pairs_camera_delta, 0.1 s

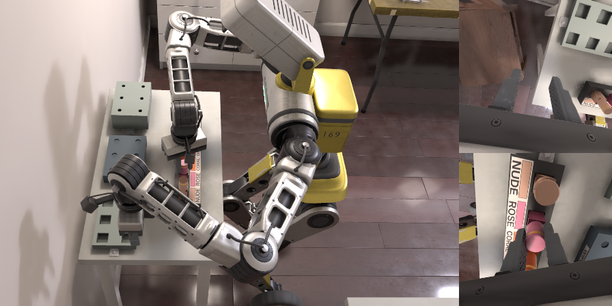R -127 37 1344, -8 64 76, -90 29 -34, 23. L -208 174 1073, -8 64 76, -3 -77 64, 40. Base. Camera 1153, 8 -64 -76

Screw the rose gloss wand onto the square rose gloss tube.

R: position x=-1 y=+1 z=+1 rotation rx=+1.9 ry=-16.0 rz=-19.1 grip=+15 | L: position x=+0 y=+0 z=+0 rotation rx=+0.1 ry=+0.0 rz=+0.0 | base forward=+0 left=+0 turn_left=+0.0
